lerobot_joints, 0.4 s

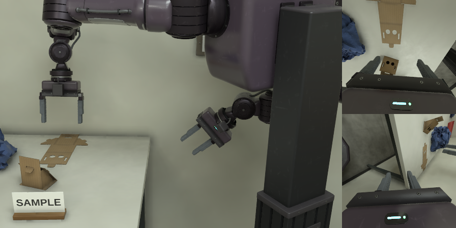R joints -3 31 -86 121 41 -41 89, 241 88 96, 51 54 -67, 46 48 74, 45. L joints 91 48 -112 70 -83 5 78, 500 401 152, -19 12 -98, -56 -83 0, 104. Torso joints 863. Base. Camera -769 782 660, 80 -49 -36, -52 -85 1
{"right_j1.pos": -2.9, "right_j2.pos": 31.3, "right_j3.pos": -85.5, "right_j4.pos": 121.5, "right_j5.pos": 40.5, "right_j6.pos": -41.4, "right_j7.pos": 89.2, "right_grip.pos": 41, "left_j1.pos": 91.4, "left_j2.pos": 48.1, "left_j3.pos": -111.6, "left_j4.pos": 70.4, "left_j5.pos": -83.3, "left_j6.pos": 5.1, "left_j7.pos": 78.3, "left_grip.pos": 95, "t1.pos": 862.9, "forward.pos": 0.0, "left.pos": 0.0, "turn_left.pos": 0.0}

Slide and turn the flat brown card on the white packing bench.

{"right_j1.pos": -3.0, "right_j2.pos": 31.3, "right_j3.pos": -85.7, "right_j4.pos": 121.6, "right_j5.pos": 40.9, "right_j6.pos": -41.2, "right_j7.pos": 88.9, "right_grip.pos": 41, "left_j1.pos": 91.5, "left_j2.pos": 48.4, "left_j3.pos": -111.6, "left_j4.pos": 71.0, "left_j5.pos": -83.4, "left_j6.pos": 5.0, "left_j7.pos": 78.5, "left_grip.pos": 95, "t1.pos": 862.9, "forward.pos": 50.7, "left.pos": -1.5, "turn_left.pos": 0.2}
